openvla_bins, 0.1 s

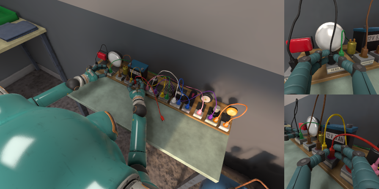R -43 -77 930, -13 -69 71, 99 -15 4, 9, tips 0 -13 144, 12 12 146, -12 15 146. L -242 -172 997, 66 -49 57, 73 61 -31, 9, tips 0 12 144, 12 -13 146, -12 -15 147. Base. Camera 729, 5 -63 -77

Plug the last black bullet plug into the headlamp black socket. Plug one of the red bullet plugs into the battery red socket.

128 133 121 129 126 125 36 128 126 128 128 128 128 128 129 128 123 131 122 128 128 128 35 128 128 128 128 128 128 128 128 128 128 128 128
